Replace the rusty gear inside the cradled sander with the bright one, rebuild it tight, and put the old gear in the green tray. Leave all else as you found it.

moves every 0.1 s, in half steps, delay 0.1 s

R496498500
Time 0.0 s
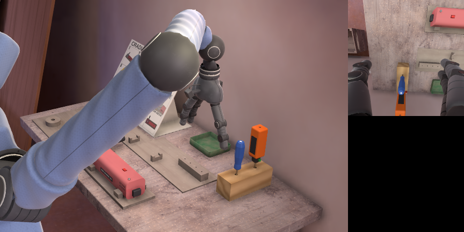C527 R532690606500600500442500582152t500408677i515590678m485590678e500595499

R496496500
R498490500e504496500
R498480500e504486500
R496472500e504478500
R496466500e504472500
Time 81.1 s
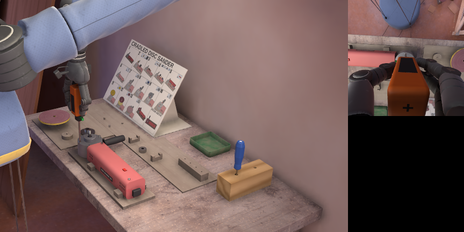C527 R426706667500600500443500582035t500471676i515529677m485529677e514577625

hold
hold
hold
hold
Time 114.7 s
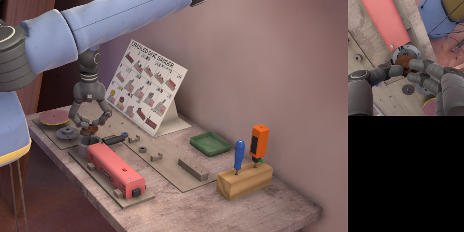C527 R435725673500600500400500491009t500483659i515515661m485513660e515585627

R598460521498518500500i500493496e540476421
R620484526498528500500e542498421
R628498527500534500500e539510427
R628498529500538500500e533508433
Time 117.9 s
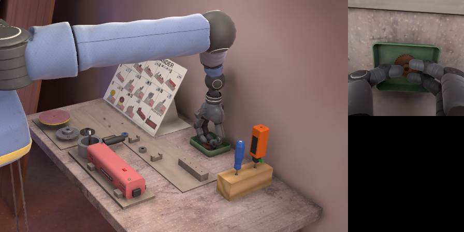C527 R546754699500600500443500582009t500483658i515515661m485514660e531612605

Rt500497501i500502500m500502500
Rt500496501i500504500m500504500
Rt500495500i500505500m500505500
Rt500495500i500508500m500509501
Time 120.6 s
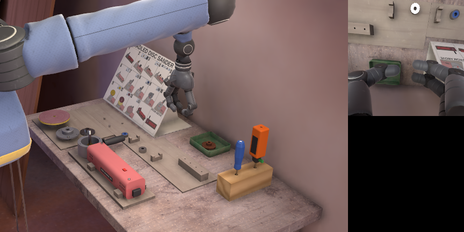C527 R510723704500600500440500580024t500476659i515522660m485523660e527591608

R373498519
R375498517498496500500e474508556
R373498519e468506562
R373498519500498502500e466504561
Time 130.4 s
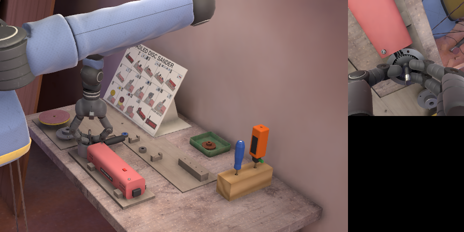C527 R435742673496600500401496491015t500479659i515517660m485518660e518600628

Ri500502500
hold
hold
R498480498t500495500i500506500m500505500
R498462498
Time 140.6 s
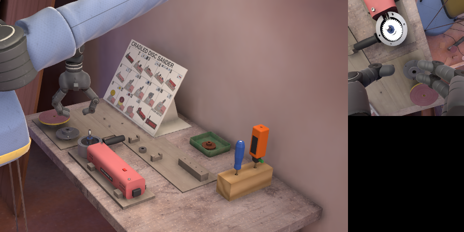C527 R415726696500600499402500482045t500465659i515533660m485533660e494588652

R457566547502492500500e460558551
R476564526502494500500e476552532
R491550509e493542515
R496526500e504524502
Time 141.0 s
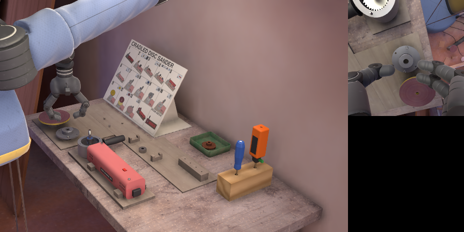C527 R407738705501600499403500476045t500465659i515533660m485533660e487598660

Re506508498
R498500498
hold
hold
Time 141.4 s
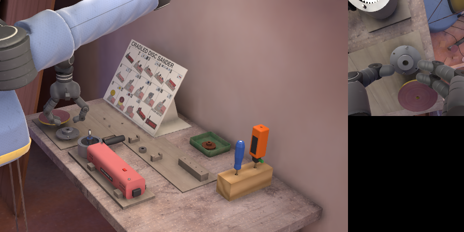C527 R407741705500600500403501476045t500465659i515533660m485533660e487599660

hold
R500520500500504500500
R502540500500506502500
R502546500500506502500
R500536500
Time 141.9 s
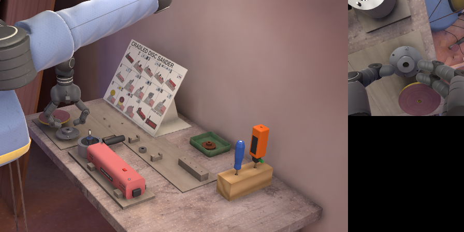C527 R408746705500600500402500479045t500465659i515533660m485533660e488605660

R498522498
hold
hold
Rt500502500i500496500m500495500
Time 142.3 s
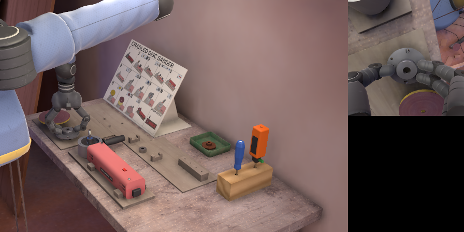C527 R408750705499600500402499480045t500465659i515533660m485533660e488607660

Rt500503500i500495500
Rt500504500i500495500m500495500
Rt500506500i500495500m500495500
Rt500502500i500499500m500499500
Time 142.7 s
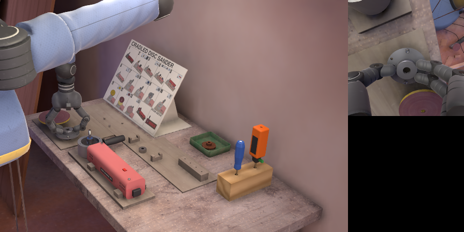C527 R408750705499600500402499480037t500469659i515528660m485528661e489607660

Rt500502499i500497499m500497499
Rt500506497i500495497m500494497
Rt500509495i500492496m500492496
Rt500508496i500493497
Rt500509496i500492497m500492497
Rt500508497
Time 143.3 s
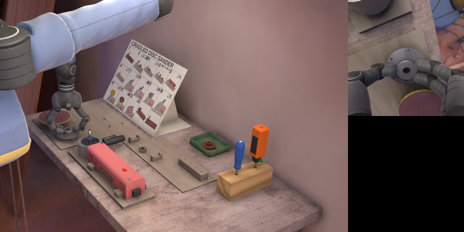C527 R408751705499600500402500480034t500470658i515527660m485527660e489607660

hold
hold
R498478500e500480498
R498456500500504498500
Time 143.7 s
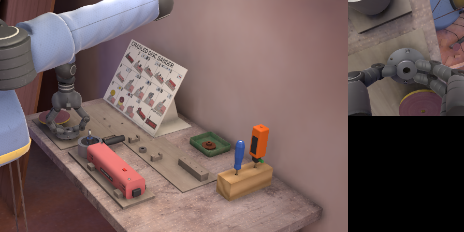C527 R408749705499600500402499480034t500470658i515527660m485527660e488606660

R500426496500520498500
R505408488500538500500
R516400477500552500500e539450457
R527410462498560500500e546454449
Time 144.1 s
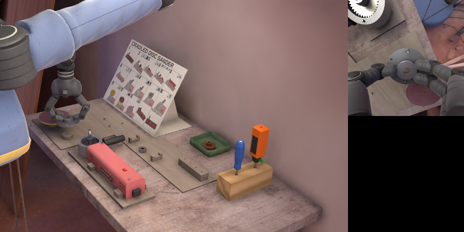C527 R410732702500600501400500504034t500470658i515527660m485527660e493595655

R538432449498564500500e552466442
R546456439498566500500e560484436
R553476430498566500500e563498429
R557490424498564500500e567508423
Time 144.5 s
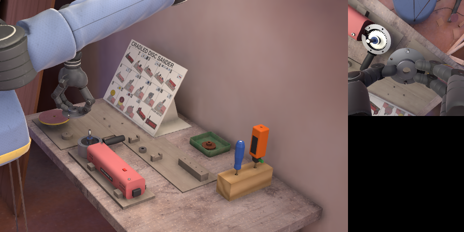C527 R419722692500600501411500545034t500470658i515527660m485527660e502591645

R560502418498562500500e568514417
R560514418498558500500e564520417
R544534439498540498500
R524552464498520498500
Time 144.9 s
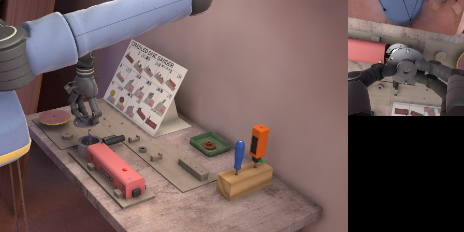C527 R433725674499600500440499580034t500470658i515527660m485527660e518595627

R507552487
R500540498500502500500
R496520500
hold
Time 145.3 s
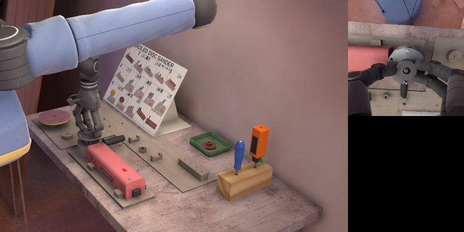C527 R434734673499600500443500582034t500470658i515527660m485527660e519603626

hold
hold
R498498500
hold
R498500500500500498500
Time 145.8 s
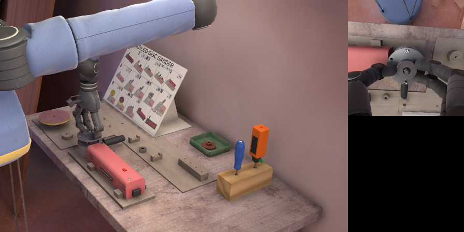C527 R434734672499600500442500582034t500470658i515527660m485527660e519603626

R498502500502500498500
R498504500
R498506498
R496508498
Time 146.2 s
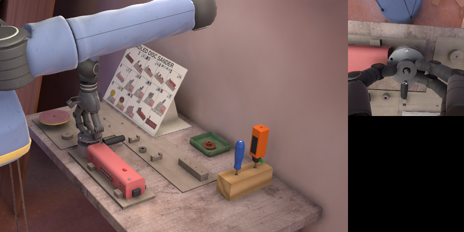C527 R434735673500600501442499582034t500470658i515527660m485527660e519604626

R496506500
R496504500
R498504500
R498504500
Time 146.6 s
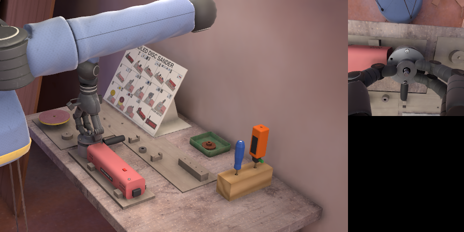C527 R434737672500600501442499582034t500470658i515527660m485527660e519605627

R498502500
R496502500
Re502498498
hold
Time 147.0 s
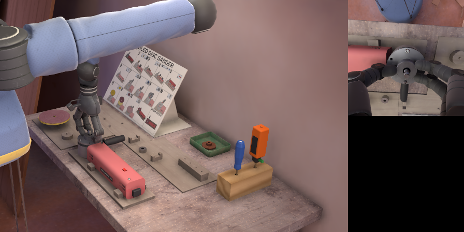C527 R434738673500600501442499582034t500470658i515527660m485527660e519605627

R498496500
hold
hold
R498496500500498500500
hold
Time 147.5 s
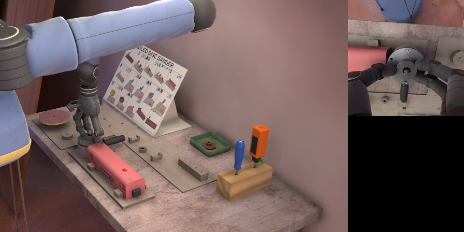C527 R434738672500600501442499582034t500470658i515527660m485527660e519605627

R496496502500502500500
R494498500
R494498498500500500500
R498498496
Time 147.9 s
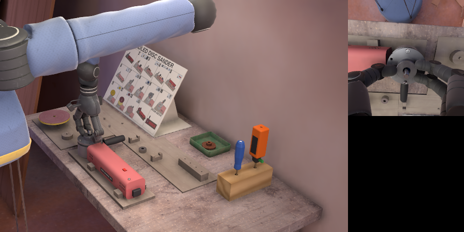C527 R434738673500600501443499582034t500470658i515527660m485527660e519605627

hold
R500496500500502500500
R500496502500500498500
R498498502500498498500
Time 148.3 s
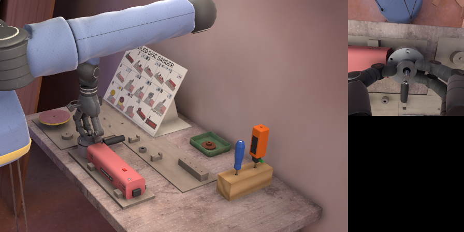C527 R434738672500600501443499582034t500470658i515527660m485527660e519605627

hold
hold
hold
R496500498
R496502498
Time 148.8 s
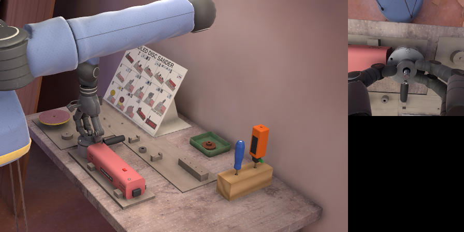C527 R434738673501600501442500581034t500470658i515527660m485527660e519605627

R496504500
R498504500
R498502500
hold
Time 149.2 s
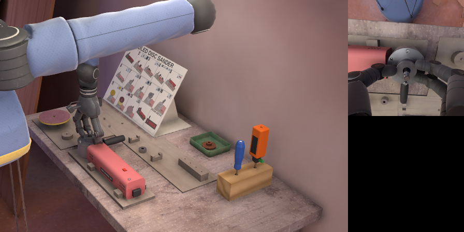C527 R434740672500600501442499581034t500470658i515527660m485527660e519606627

hold
R498500500500502500500t500504499i500496499m500496499
R498498500t500500501i500499500m500499500
Rt500498500i500502500m500501500
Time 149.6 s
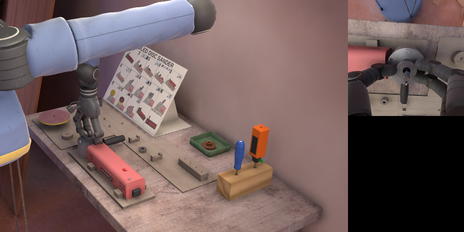C527 R434740672500600501443499582035t500470659i515527660m485528660e519606627

Rt500498500i500503500m500503500
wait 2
Rt500499500
R496496500
R496494500
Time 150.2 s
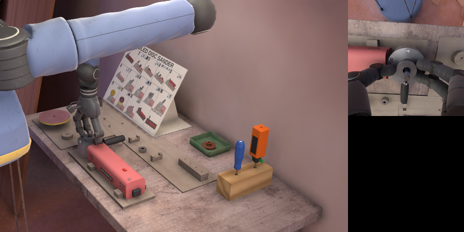C527 R434740672500600501443499582040t500468658i515530660m485530660e519606627

hold
hold
hold
R498482500
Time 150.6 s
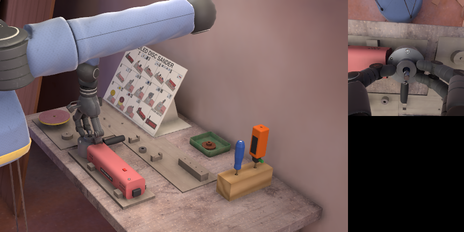C527 R434739672500600501443499582040t500467658i515530660m485530660e519606627

R498464500
R498444500e501456488
R496436498e501448486
R496434500
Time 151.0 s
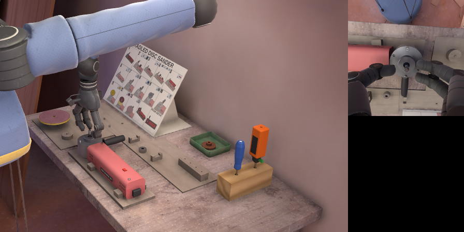C527 R434729672500600501443499582040t500467658i515530660m485530660e519597625

R498444500
R498466500
hold
hold
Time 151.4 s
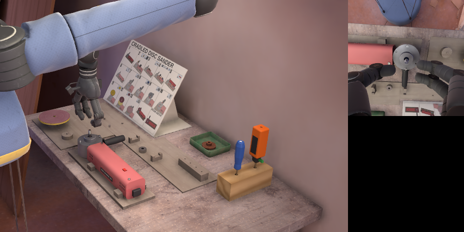C527 R434721672500600501443499582040t500467658i515530660m485530660e519592624

R498500502
Ri500501500m500501500
Rt500494507i500508507m500508506
Rt500476518i500526517m500526517
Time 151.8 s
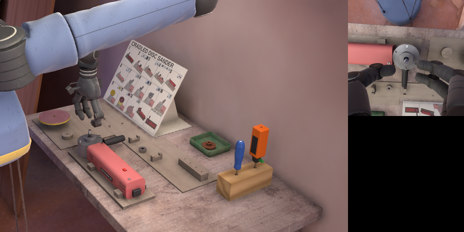C527 R434722672500600501443499582044t500466660i515532662m485532662e519592624

Rt500455519i500546518m500546518
Rt500454511i500549510m500549510
Rt500470502
Rt500483497i500515498m500515498
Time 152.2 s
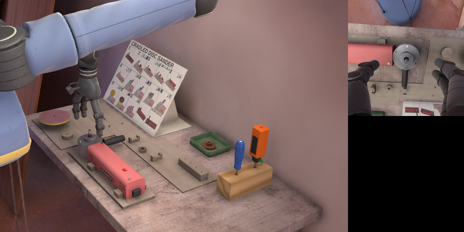C527 R434722672500600501443499582147t500416679i515586679m485586679e519592624

Rt500492498
hold
Ri500501500m500501500
R498494500
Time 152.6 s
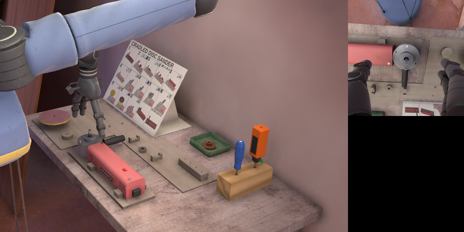C527 R434722672500600501443499582152t500408677i515590678m485590678e519592624

R500472498
R508448497
R529424492e516442445
R555410486e526432416
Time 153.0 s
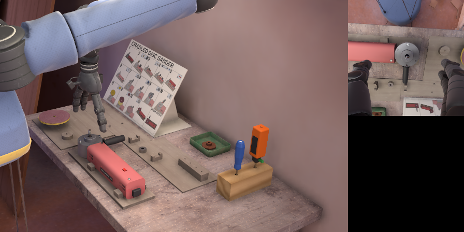C527 R437712672500600501443499582152t500408677i515591678m485591678e521585618

R581414478e536442391
R600430473e539460379
R614446472498500500500e537474375
R618456472e533484377
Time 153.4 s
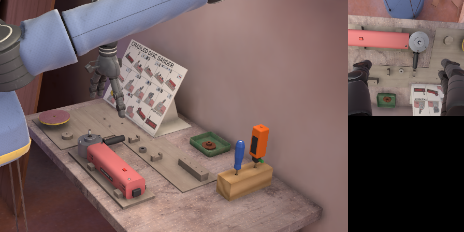C527 R458697667500600501442499582152t500408677i515591678m485591678e529574593

R620466469e528492384
R622474467e522498390
R624478469e519504396
R624484467e515510405
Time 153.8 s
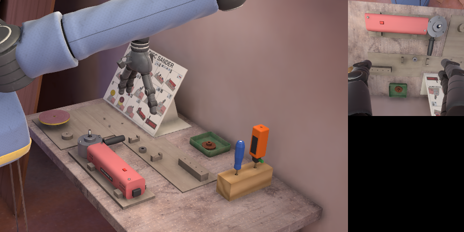C527 R485691661499600501442499582152t500408677i515591678m485591678e534573569

R626486467e510512415
R624490467e507512425
R624494469498500498500e501500436
R624496469e494480448
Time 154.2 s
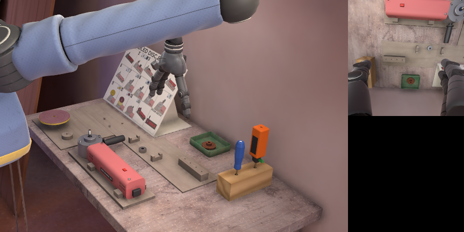C527 R513690654499600501442499582152t500408677i515591678m485591678e536574552

R626496469e495486456
R626496469e499502460
R626498467e502512466
R626498467e502512476
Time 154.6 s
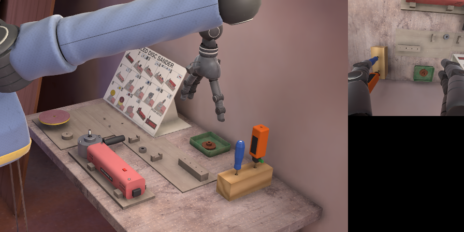C527 R540689648499600500442499582152t500408677i515591678m485591678e535573543

R626496469e503512484
R624496469e504512496
R618500472e504512504
R608504474e505512512
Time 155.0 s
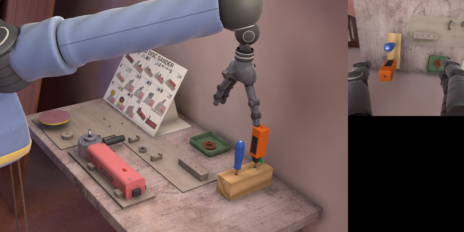C527 R567690641499600500442499582152t500408677i515591678m485591678e536575540

R583510480e505514516
R555514486
R524508494
R504500500
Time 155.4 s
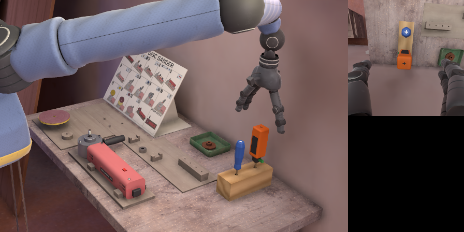C527 R581692638499600500442499582152t500408677i515591678m485591678e537577542

hold
hold
hold
hold
